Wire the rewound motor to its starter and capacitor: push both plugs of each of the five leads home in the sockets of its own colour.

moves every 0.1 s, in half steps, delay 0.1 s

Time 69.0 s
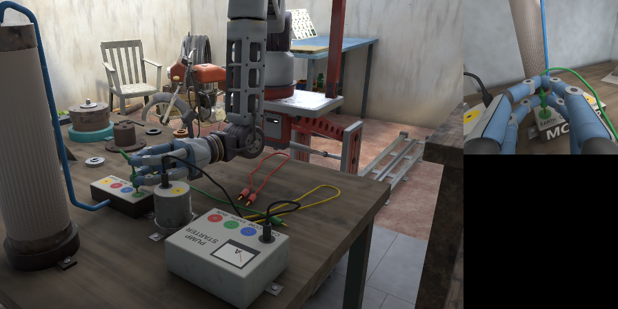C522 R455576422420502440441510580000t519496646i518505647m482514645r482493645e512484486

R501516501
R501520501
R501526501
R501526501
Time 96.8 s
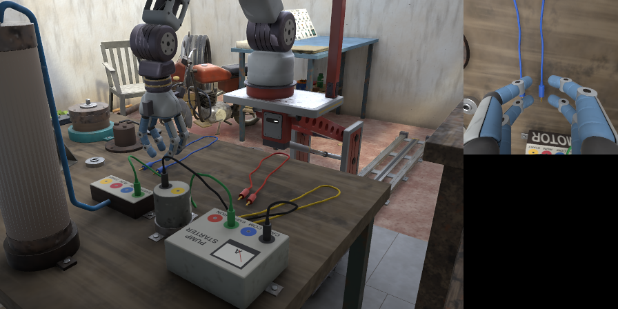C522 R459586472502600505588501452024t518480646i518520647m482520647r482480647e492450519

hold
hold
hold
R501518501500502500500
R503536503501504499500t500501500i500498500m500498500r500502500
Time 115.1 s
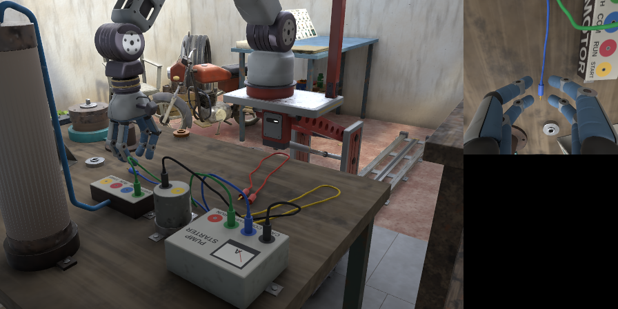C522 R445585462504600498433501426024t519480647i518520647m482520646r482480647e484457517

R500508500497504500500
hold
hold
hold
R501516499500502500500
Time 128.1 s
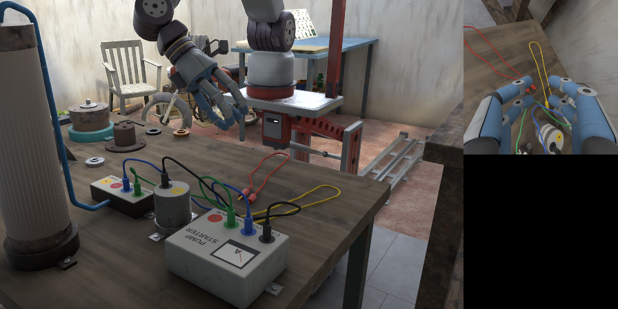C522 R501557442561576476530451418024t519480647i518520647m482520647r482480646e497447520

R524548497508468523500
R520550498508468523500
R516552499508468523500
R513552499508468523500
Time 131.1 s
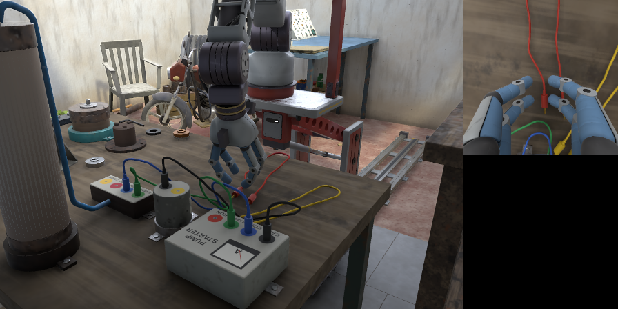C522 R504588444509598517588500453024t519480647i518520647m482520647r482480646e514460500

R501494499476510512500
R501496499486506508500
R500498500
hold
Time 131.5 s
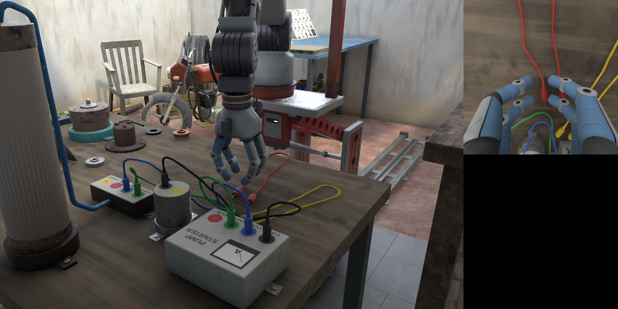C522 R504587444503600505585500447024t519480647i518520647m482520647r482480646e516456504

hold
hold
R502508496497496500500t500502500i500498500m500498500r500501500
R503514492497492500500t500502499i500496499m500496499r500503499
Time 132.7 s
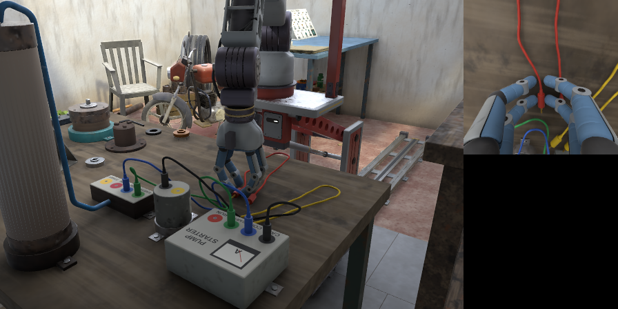C522 R504594442502600503589500454008t519488646i518512647m482514646r482487646e516460501

Rt500505500i500495500r500504500
Rt500504500i500495500r500504500
Rt500505500i500495500r500499500
Rt500503498i500494497m500494498r500506498
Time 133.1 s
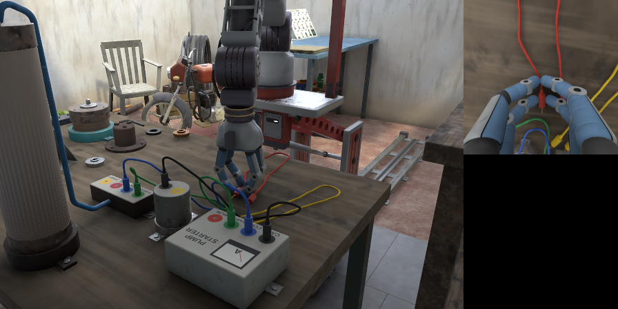C522 R504594442502600503589500454000t519493647i518507647m482515646r482489646e516460501

Rt500515492i500477487m500476490r500523489
Rt500526483i500462472m500461476r500539475
Rt500531478i500457464m500456468r500545466
hold
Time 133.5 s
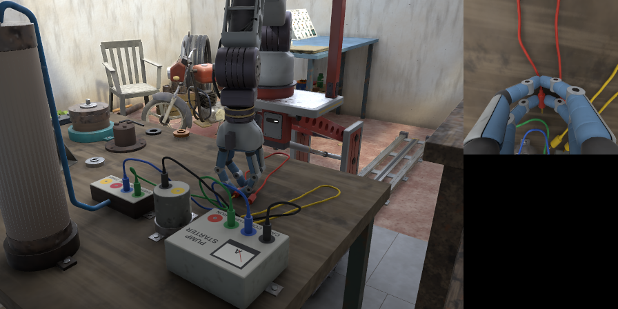C522 R504594442502600503589500454000t519495645i518504646m482512645r482491645e516460501

Rr500543467
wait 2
R500494500
R499484499
R499466499499506496500
R499454499496512490500
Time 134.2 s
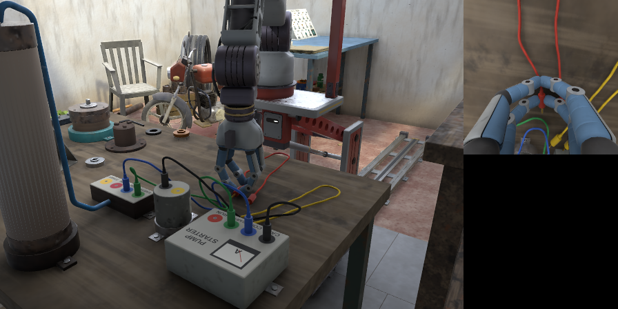C522 R504592442503600504588499453000t519496645i518504646m482512645r482491645e516458502

R497446500494522484500
R497448500494528479500
R496448498494530476500
R494448497492530474500
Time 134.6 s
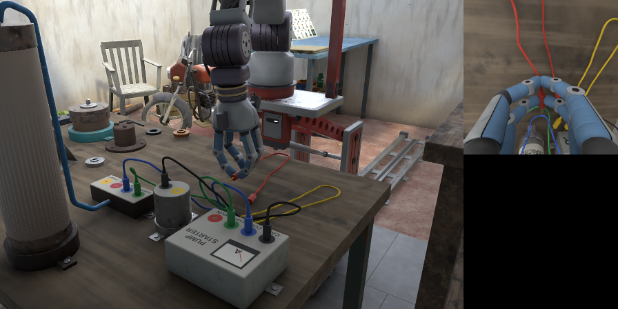C522 R504581442515599498579487440000t519496645i518504646m482512645r482491645e512452509

R490448498492530474500r500543467
R487448498492530474500
R487450498492530474500
R485450498491530473500
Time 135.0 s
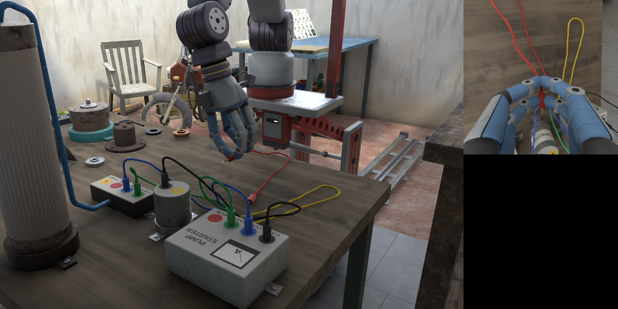C522 R502570441530594487560471426000t519496645i518504646m482512645r482491645e507447515

R482452498491530473500
R477452496490528474500t500527481i500461468m500460472r500540470
R475454496490528474500t500521487i500468477m500466480r500534479
R470456498488528473500t500514491i500476485m500474487r500526486
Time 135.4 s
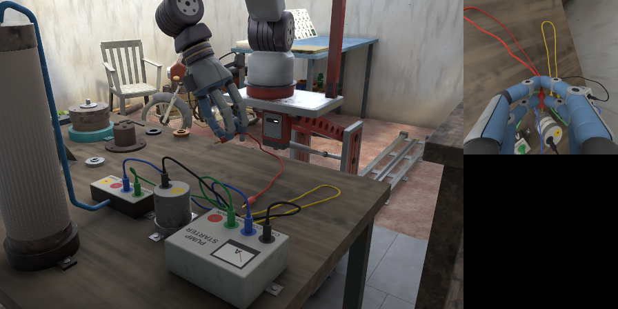C522 R499560440543586473537456418000t519495645i518504646m482512645r482491645e503444522

R466462496488528473500t500508495i500485491m500483493r500518492
R462464494490530474500t500501498i500495497m500493497r500508497
R459468494490530474500t500498500i500501500m500497499r500504499
R456472497490528474500i500501500
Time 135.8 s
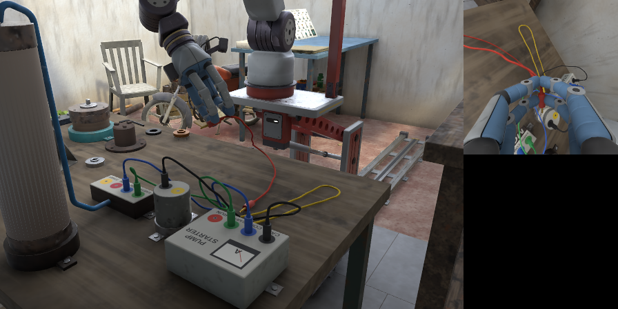C522 R492552438551574456510445417000t519493645i518505645m482513646r482490646e497443527

R452478495490528474500
R451482494490530474500t500506497i500492495m500487495r500513494
R451488494488530473500t500518489i500474483m500470484r500530482
R451492494488528473500t500528480i500462468m500457469r500543467
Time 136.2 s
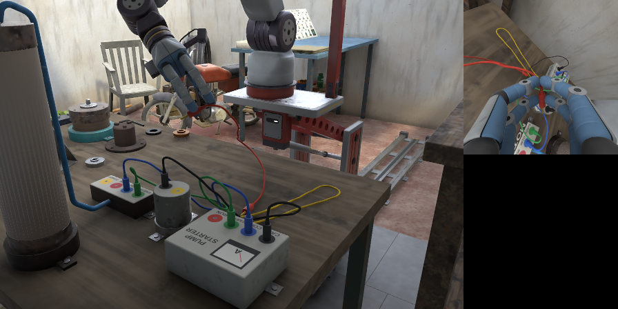C522 R484547437552563442486440421000t519492645i518506645m482513646r482490646e493443529

R449496492490528474500t500522485i500468476m500462475r500538474
R448498494490528474500t500515490i500477484m500470483r500530482
R448502494490530474500t500508495i500486492m500479490r500521489
R448506494491530473500t500501499i500495498m500489496r500512495
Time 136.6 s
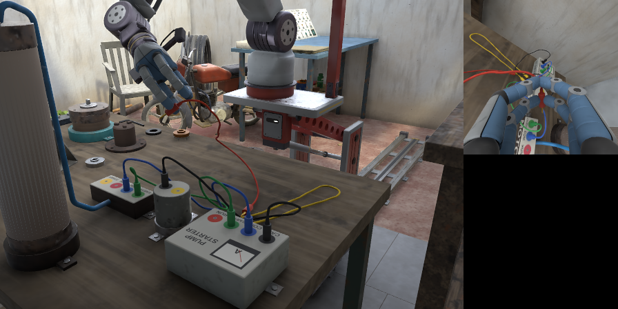C522 R472545435549546426456439434000t519494643i518504643m482512646r482491646e484448529

R449508492491528473500t500495501i500504502m500497499r500503499
R449512492488528473500i500504502
R451514494488528473500
R452518495491528473500t500505499i500493497m500488495r500512495
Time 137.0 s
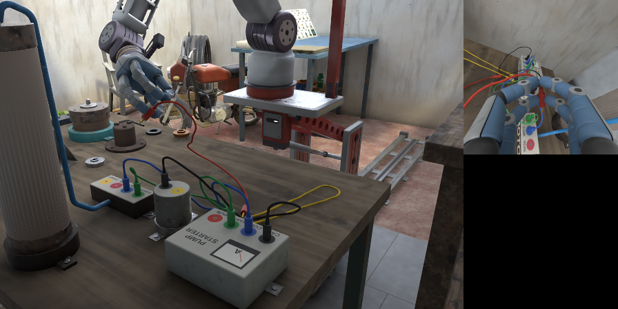C522 R461547434540531414433446449001t519489644i518507645m482514647r482490646e477453528

R453524497491528473500t500519490i500474483m500470483r500530482
R456528497491528473500t500530481i500461468m500457468r500543467
R461536496490528471500t500526483i500465472m500458470r500541469
R465538497490528471500t499519489i500473481m500466479r500533478
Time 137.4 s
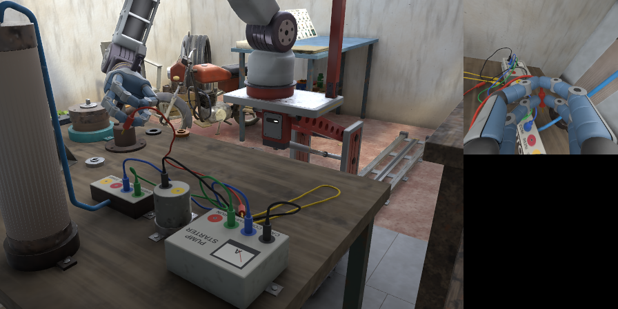C522 R451552433527519405415458468000t519494642i518503643m482511645r482493645e471461525

R470544498493528471500t499512493i500481489m500475487r500524486
R475544499493528471500t499505497i500490495m500484493r500516492
R480548499493528471500t500498500i500500501m500493497r500506497
R484550501491530473500t500495501i500505502m500497499r500502499
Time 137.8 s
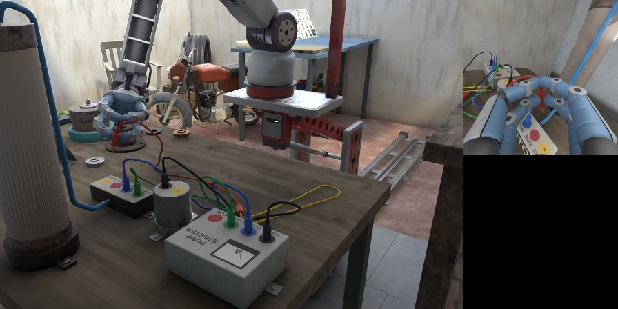C522 R445559432512510401405473485000t518493643i518504643m482512646r482493646e467467521

R492552500492530474500t500496501m500497499
R494550500492530474500t500498501
R497540503494528479500t500503500i500497499m500493497r500507497
R500530503494524484500t500505500i500494499
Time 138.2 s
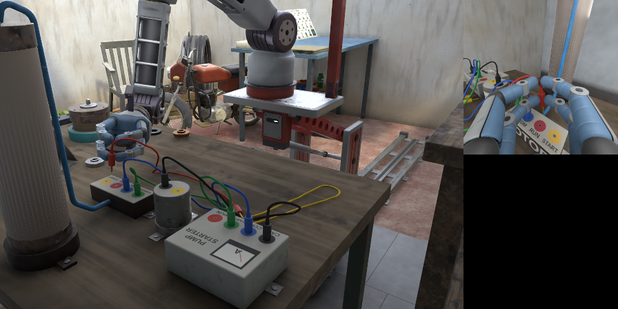C522 R442570433490503401401494510003t518489644i518508645m482513646r482491646e467478513

R501516501495514491500t500505500i500493498
hold
Rt500501501i500499500m500497499r500504499
hold
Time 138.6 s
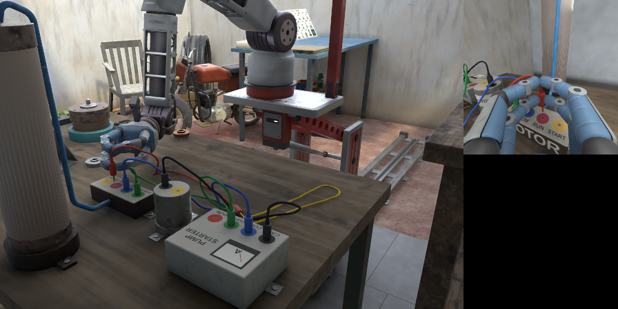C522 R442573433482501402402500518000t518492645i518505645m482512646r482491646e468480510

Rt500501500
Rm500496499
Rt500503498i500495498m500493497r500507497
Rt500504498
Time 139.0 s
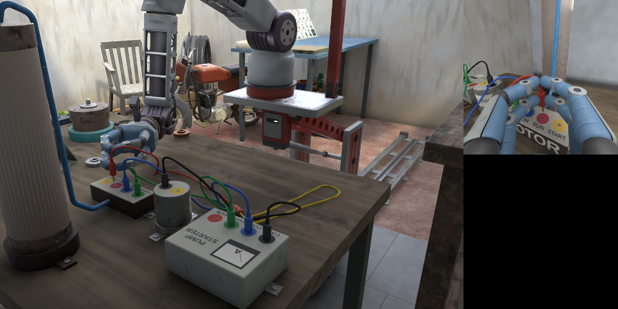C522 R442573433482501402402500518000t518492645i518506645m482513646r482491646e468480510

R500500500501500499500t500501499i500498499m500496498r500504498
R500504506502500496500t500501500m500496499
R501508510500500494500
R500508508m500496499
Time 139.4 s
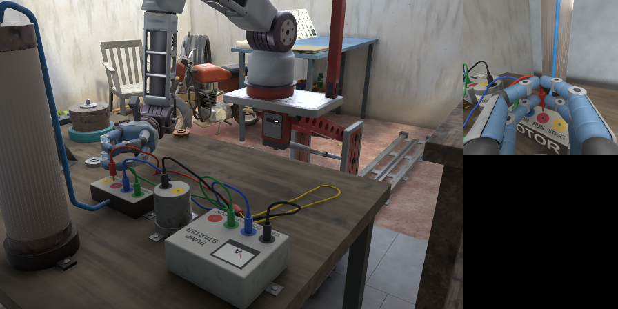C522 R442574434482502402402501518000t518492645i518506645m482513646r482491646e468480511

R500508503
R500510500
R500512500
R500512500
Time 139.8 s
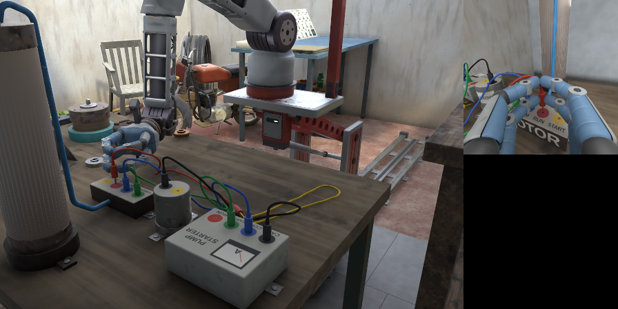C522 R442576434482502402402502518000t518492645i518506645m482513646r482491646e467482510

R500512500
R500514500i500497500
R500518503t500502500
R500516503501500499500
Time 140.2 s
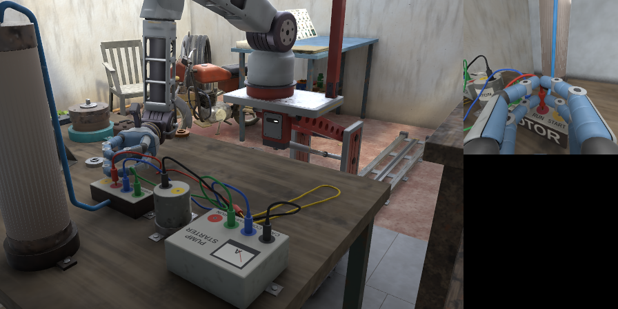C522 R442578434482502402402502518000t518492645i518506646m482513646r482491646e466484510

R500506500i500497499r500503499
hold
hold
hold
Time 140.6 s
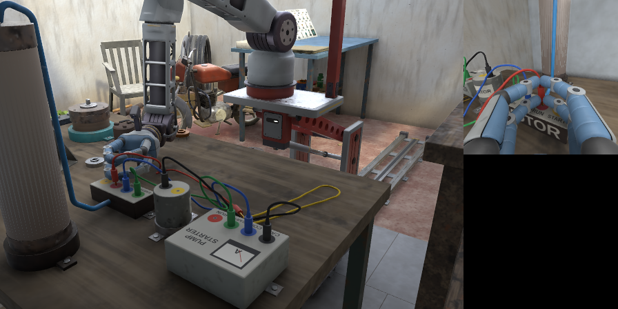C522 R442579435482502402402503518000t518492646i518506646m482511646r482493645e466485509

Ri500498498m500499499r500501499
Rt500497500i500503500m500501500r500497501
Rt500493500i500509500m500503500r500494501
R499498499t500492500i500510501m500504501r500493501
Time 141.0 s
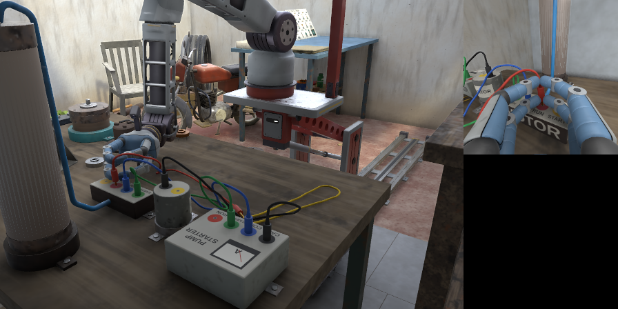C522 R442579434482503402402503518002t518490646i518508646m482512646r482490646e466485509

R499494496t500494501r500494501
R496490493
R496490490
R496490490t500501500i500500499
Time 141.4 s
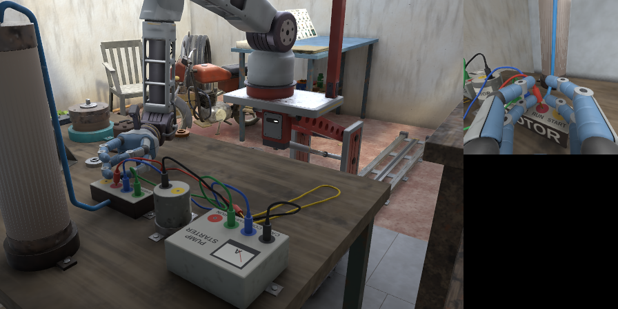C522 R441578433482502402402503518016t518484647i518516647m482515646r482485647e466484510

R499494493i500499500
hold
R500500500
Rt500503500i500497500m500497500r500504500
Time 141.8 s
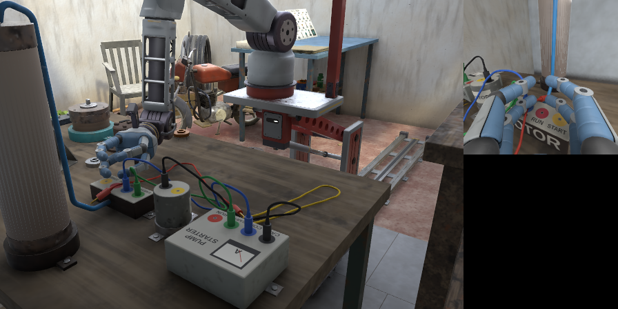C522 R441577432482502402402503518014t518485647i518515647m482515646r482485647e467483509

Rt500505500i500494500m500496500r500505500
Rm500496500r500505500
Rt500505500i500494500m500495500r500505500
Rt500505500i500494500m500495500r500505500
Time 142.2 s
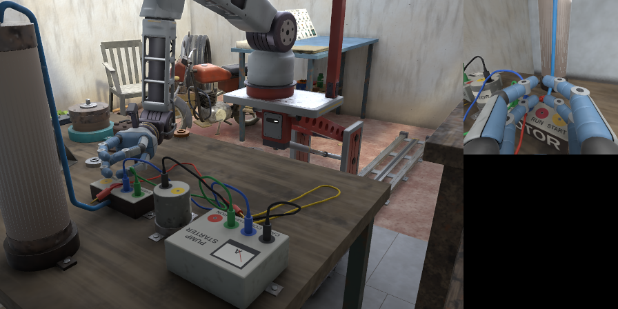C522 R441577432482502402402503518004t518490647i518510647m482511646r482490647e467483509

Rt500505500i500494500r500505500
Rt500504500m500495500r500505500
Rt500504498i500493497m500495498r500506497
Rt500508496i500488494m500489495r500511495
Rt500505498i500492496m500494497r500506497
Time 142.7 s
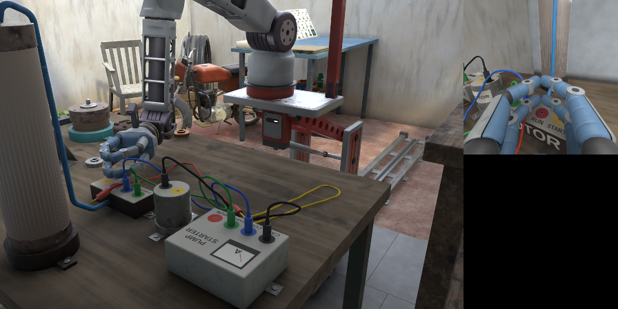C522 R441577432482502402402503518000t518493646i518506647m482507646r482494646e467483509

Ri500493497
Rm500495498
Rt500504498i500494497m500495498
Rr500505498
hold
Rm500496498
Rt500503498
Ri500494498
Rr500504498
Ri500495498
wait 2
R500498506501500499500
R501498510
R501496513501502499500t500503498
R502498511503500500500m500496498r500504498
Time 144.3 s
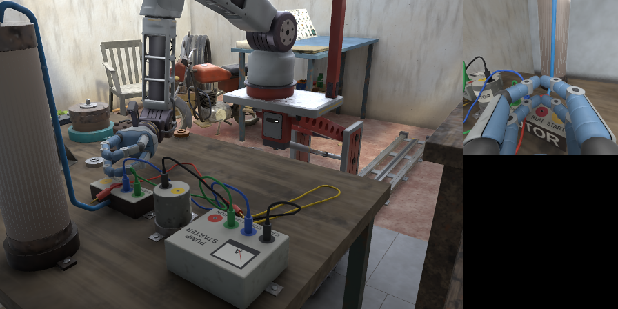C522 R441577434482503402402503518000t518493646i518506647m482507646r482494646e467482510

R502496511508496506500t500498499i500501499m500501499r500499499
R504496510514490515500t500490500i500510500m500509500r500490500
R504494510516484523500t500486500i500516500m500514500r500485500
R504496510517480528500t500488501m500513501r500486501
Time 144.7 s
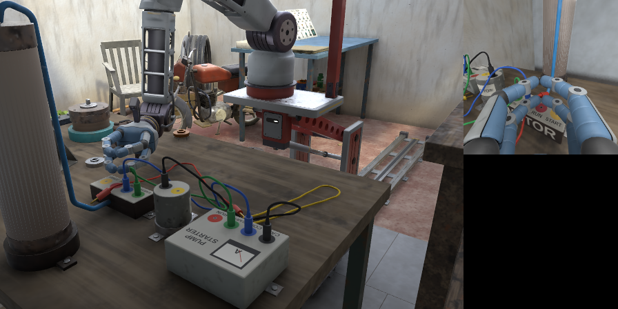C522 R442576436487510401401493512011t518485646i518512646m482513646r482487646e466478514

R504494510517478530500
R505494509517478530500r500497500
R504494510516478529500i500501500m500501500
R504496510516476529500t500501500
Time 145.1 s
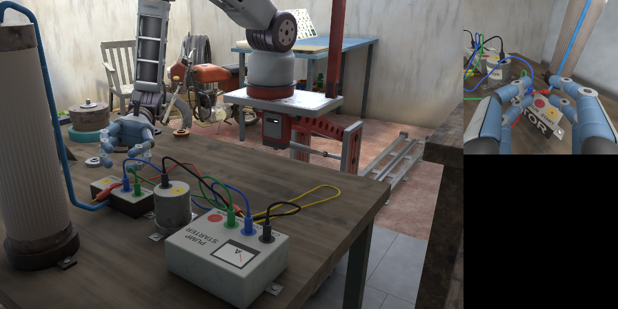C522 R443575438499521402404472495027t518478647i518521647m482521646r482479646e465472519

R504496510513474529500
R502496511513474529500m500499500
R502494511512472527500t500501500i500499500r500501500
R504492510512472527500
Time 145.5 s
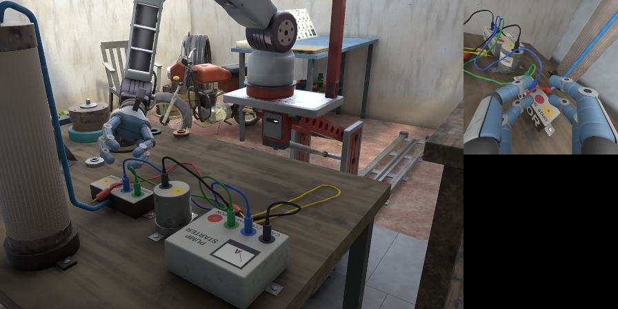C522 R445574441512531406415455474026t518479646i518521647m482520646r482479646e465468523

R502496511512470527500
R502494511510470526500
R502492511510470526500
R504492510510470526500
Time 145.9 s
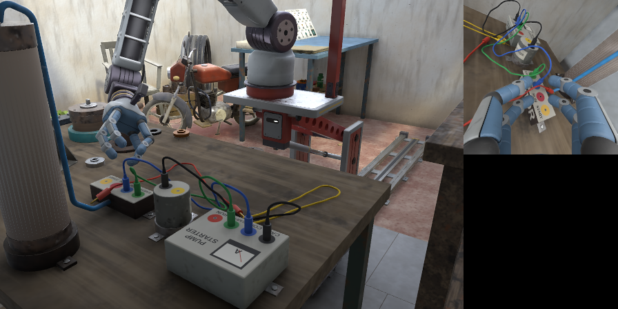C522 R445574443523540411429444456024t518480646i518520647m482520646r482480646e465465526

R503492509510470526500
R503492509510468523500
R505492509510468523500
R505492509512468524500
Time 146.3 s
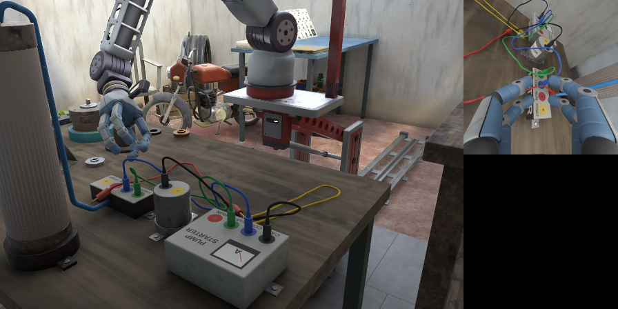C522 R446572445535553423455437437024t518480646i518520647m482520646r482480646e467462528

R508492506512470524500
R510492502512470524500
R511496500510468523500
R513496499512468522500
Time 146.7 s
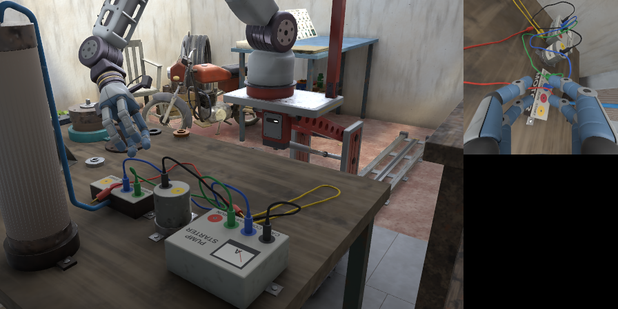C522 R449571447541565436482437424024t518480646i518520647m482520646r482480646e470459527

R513498496513470523500
R513498493512470524500
R512502495512470524500
R510506493512468524500
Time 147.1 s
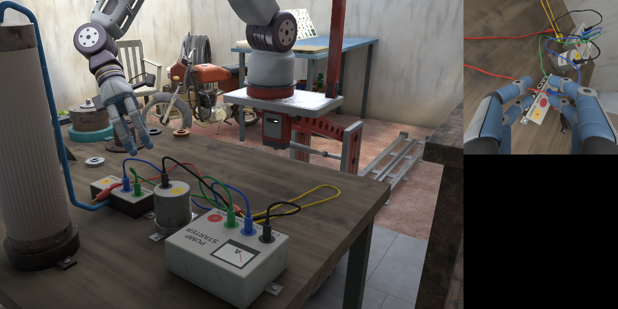C522 R451571446541576449506442419024t518480646i518520647m482520646r482480646e473458525

R509508495513470523500
R509510495513470523500
R507510496512470524500
R507510496512470524500
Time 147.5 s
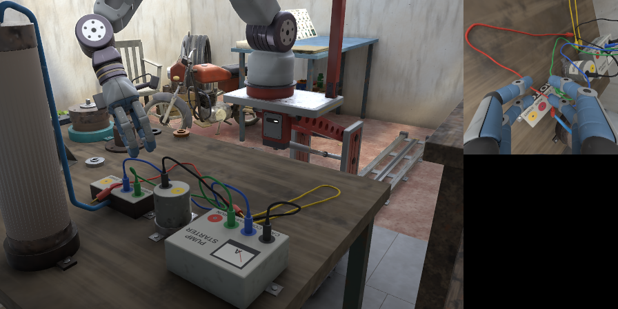C522 R453574446536587467536455419024t518480646i518520647m482520646r482480646e478458520

R504510496512470524500
R504512496512470524500
R503514497510470526500
R503512497510470526500
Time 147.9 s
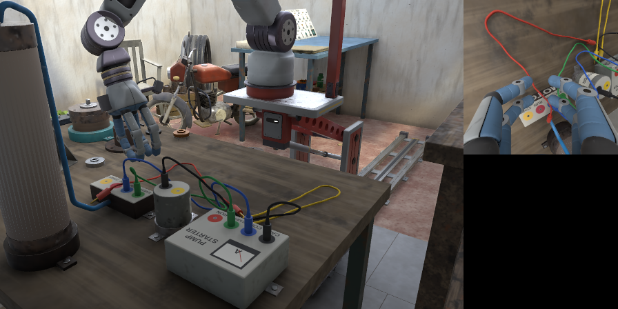C522 R453576445527594480557468425024t518480646i518520647m482520646r482480646e482459517

R504512499512468524500
R501512499512468524500
R501514499510468523500
R501512499509468522500
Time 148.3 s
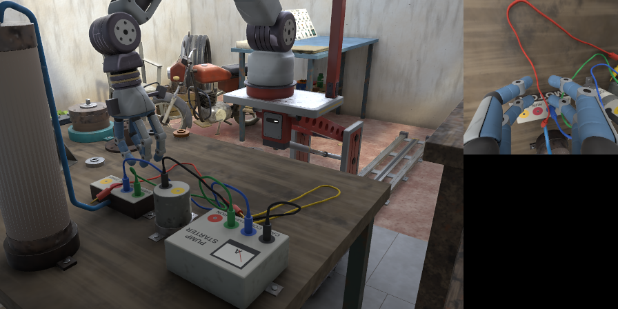C522 R453579445512599494579487440024t518480646i518520647m482520646r482480646e487460512

R501514499509472519500
R499512499508476517500
R499508499
R500502500501496504500
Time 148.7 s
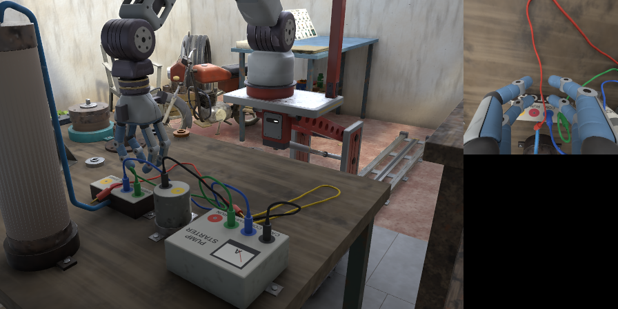C522 R452581445501600500589499454024t518480646i518520647m482520646r482480646e490460510

hold
hold
hold
R500518500
R501538501
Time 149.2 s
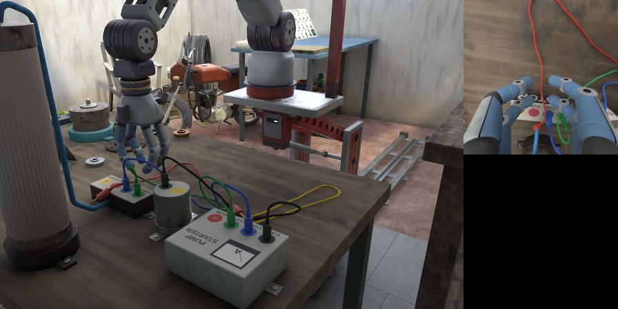C522 R453582445501600500589500454024t518480646i518520647m482520646r482480646e490461509

R503550500
R501544499t500501500i500498500m500499500r500501500
R501532499t500505500i500495500m500496500r500504500
R500518500i500495500
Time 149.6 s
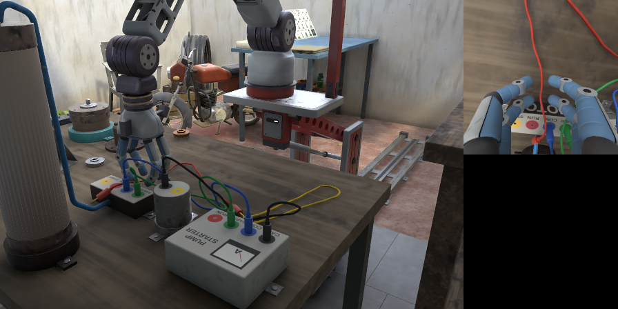C522 R453591445501600500589499454023t518481646i518520647m482520646r482481646e488466506

Rt500505500i500495500m500496500r500504500
Rt500505500i500495500m500496500r500504500
Rt500505500i500495500m500496500r500504500
Rt500505500i500495500m500496500r500504500
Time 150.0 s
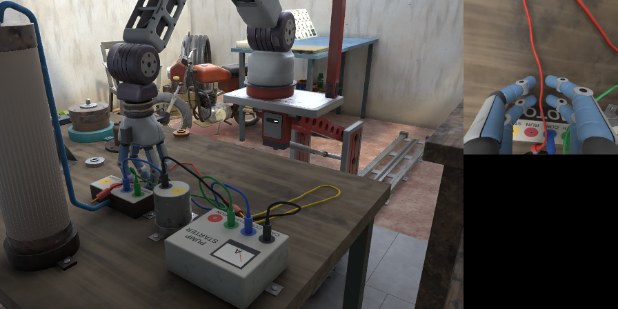C522 R453592445501600500589499454010t518487646i518514647m482515646r482485646e488466506

Rt500505500i500495500m500495500r500504500
Rt500505500i500495500r500504500
Rt500505500i500495500m500495500r500504500
Rt500505500i500494499m500495500r500504500
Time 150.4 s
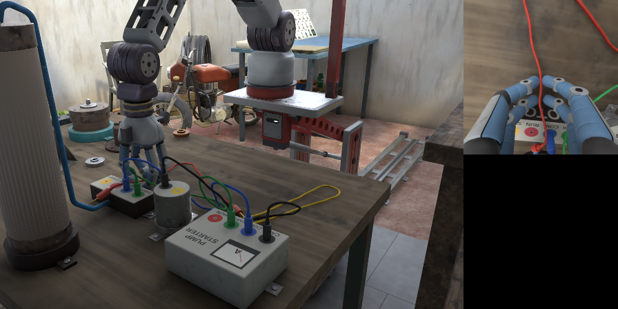C522 R453592445501600500589499454002t518492647i518509647m482511646r482489646e488466506

Rt500506499i500493499m500495500r500504500
R500498500t500507499i500492499m500495500r500504500
R499486501t500502499i500497498m500495500r500505500
R499472501i500497498m500494500r500506500
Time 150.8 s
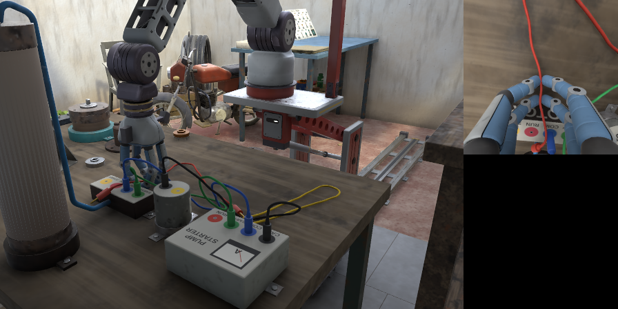C522 R453592445501600500589499454000t518493648i518509649m482507647r482493647e488466506

R497452503m500494499r500507499
R497436506t500510496i500486495m500489495r500511495
R497424508t500523488i500468482m500471481r500529482
R500426511t500533478i500455466m500457465r500542466
